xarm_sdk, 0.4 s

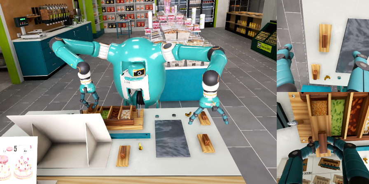R 429 -196 142, 0 4 -100, -17 98 4, 15, tips 0 -16 144, 12 16 146, -12 16 146. L 508 465 131, -2 3 -100, 18 -98 -4, 126, tips 0 87 138, 12 -85 140, -12 -85 140. Base. Camera 1425 349 696, -89 -22 -40, -22 97 -5
right.set_servo_cartesian([428.7, -196.0, 141.6, 177.9, 0.1, -170.1])
right.set_gripper_position(103)
right.move_thumb(0.0, -16.4, 144.5)
right.move_index(11.5, 15.9, 146.4)
right.move_middle(-11.5, 16.1, 146.1)
left.set_servo_cartesian([507.8, 464.9, 131.4, -178.0, 0.7, 10.1])
left.set_gripper_position(850)
left.move_thumb(0.0, 86.8, 138.3)
left.move_index(11.5, -85.3, 140.2)
left.move_middle(-11.5, -85.3, 139.9)
base.move(0.0, 0.0, 0.0)

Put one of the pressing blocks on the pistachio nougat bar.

right.set_servo_cartesian([370.9, -147.0, 133.7, 177.7, -0.2, -170.2])
right.set_gripper_position(4)
right.move_thumb(0.0, 14.7, 125.6)
right.move_index(11.5, -11.3, 133.6)
right.move_middle(-11.5, -9.0, 133.7)
left.set_servo_cartesian([507.9, 464.2, 131.1, -177.8, 0.5, 10.2])
left.move_thumb(0.0, 87.3, 137.6)
left.move_index(11.5, -85.6, 140.0)
left.move_middle(-11.5, -85.0, 140.3)
base.move(0.1, 0.0, 0.0)
